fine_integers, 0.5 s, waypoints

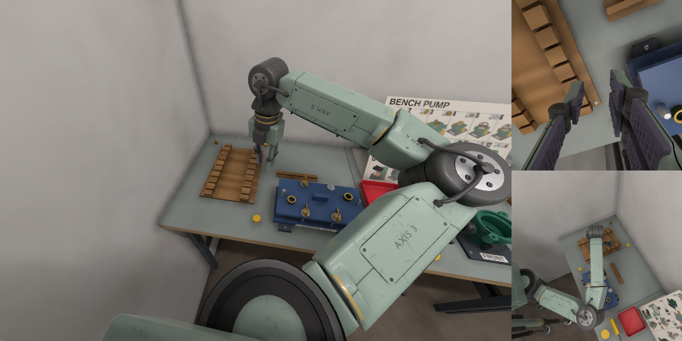R 626 49 135, 0 0 -100, -37 -93 0, 27. Base. Camera 234 13 518, 66 11 -74, 16 -99 0
62557,4909,13468,30831,-5881,-29,2726,0,0,0

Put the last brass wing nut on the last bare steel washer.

67330,10515,12108,29558,10618,32,2727,-2,-4,0
